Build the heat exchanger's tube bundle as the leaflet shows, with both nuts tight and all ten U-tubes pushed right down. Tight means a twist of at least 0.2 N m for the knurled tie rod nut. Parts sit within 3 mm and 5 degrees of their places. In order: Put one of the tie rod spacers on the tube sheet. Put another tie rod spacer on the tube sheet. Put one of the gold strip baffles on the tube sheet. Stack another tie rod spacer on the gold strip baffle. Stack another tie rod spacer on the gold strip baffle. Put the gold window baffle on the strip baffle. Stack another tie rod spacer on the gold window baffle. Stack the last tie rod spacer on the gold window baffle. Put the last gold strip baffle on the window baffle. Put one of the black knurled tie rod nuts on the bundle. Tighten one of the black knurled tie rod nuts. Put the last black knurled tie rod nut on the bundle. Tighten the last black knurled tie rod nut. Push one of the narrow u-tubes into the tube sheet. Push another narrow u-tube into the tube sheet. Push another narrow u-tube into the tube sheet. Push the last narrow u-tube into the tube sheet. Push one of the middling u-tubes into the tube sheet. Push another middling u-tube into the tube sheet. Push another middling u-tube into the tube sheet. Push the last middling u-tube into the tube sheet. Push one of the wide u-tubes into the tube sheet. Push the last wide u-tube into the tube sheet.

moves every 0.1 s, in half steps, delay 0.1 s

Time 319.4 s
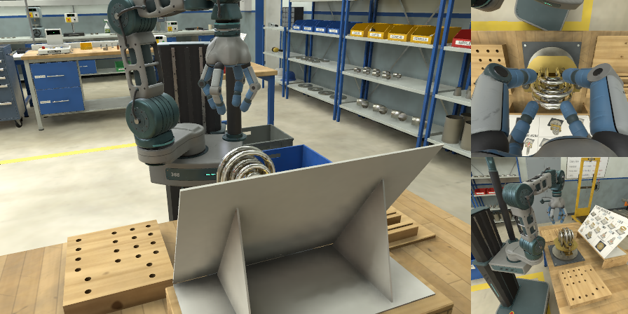C522 R499557474500600500591500458059t500461657i540500658m500539657r460500657e438506509

hold
hold
hold
hold
hold
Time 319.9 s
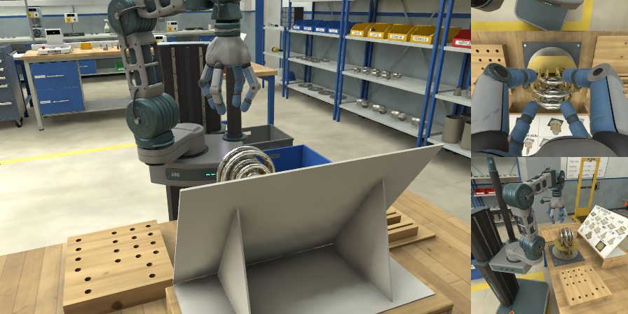C522 R499557474500600500591500458059t500461657i540500658m500539657r460500657e438506509

done
